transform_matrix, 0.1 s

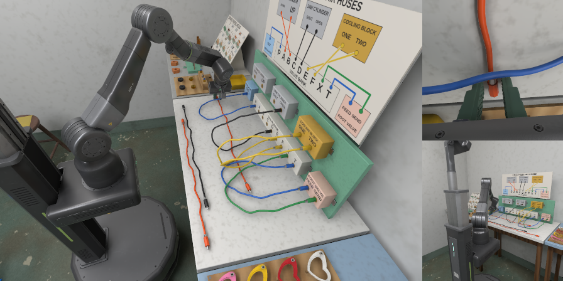R 647 320 817, 6 43 -90, -99 12 0, 22. Base. Camera 278 -635 1439, 24 70 -68, 94 -33 0
matrix: -0.111 -0.992 0.056 0.647 -0.893 0.124 0.433 0.320 -0.437 -0.002 -0.899 0.817; gripper: 0.022
base: 0.000 0.000 0.000

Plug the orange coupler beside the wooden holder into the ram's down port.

matrix: -0.111 -0.992 0.056 0.647 -0.893 0.124 0.433 0.320 -0.436 -0.002 -0.900 0.816; gripper: 0.000
